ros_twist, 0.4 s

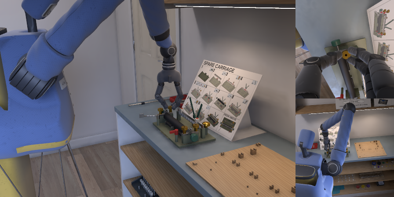R 631 -5 94, 0 1 -100, 99 -11 -1, 14, tips 0 -18 175, 15 18 177, -15 18 178. Base. Camera 323 -1454 597, 13 94 -30, 99 -15 -5

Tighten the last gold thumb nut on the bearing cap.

twist: {linear: {x: 0.003, y: 0.003, z: -0.002}, angular: {x: 0.00, y: 0.01, z: -1.55}}
gripper: {position: 0.000}
thumb: {thumb_x: 0.000, thumb_y: -0.001, thumb_z: 0.001}
index: {index_x: 0.000, index_y: 0.003, index_z: 0.002}
middle: {middle_x: 0.000, middle_y: 0.000, middle_z: 0.000}
cmd_vel: {linear: {x: 0.000, y: 0.000}, angular: {z: 0.000}}
